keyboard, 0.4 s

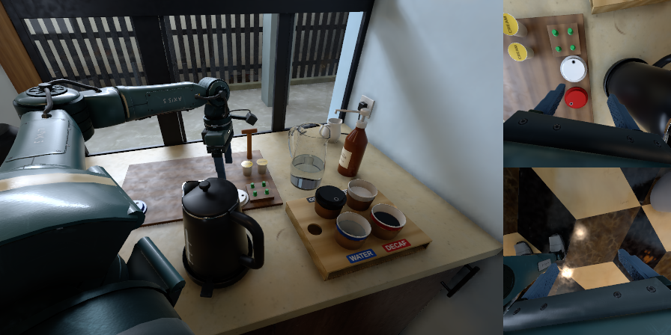R 302 933 -293, 1 100 -1, 73 -1 -68, 110. L -74 397 536, 8 99 -10, -12 -9 -99, 79. Base. Head 44 37. Camera 1421, 0 60 80, 100 0 0

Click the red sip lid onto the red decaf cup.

L> a67 f53 w12 i1 e35 l5
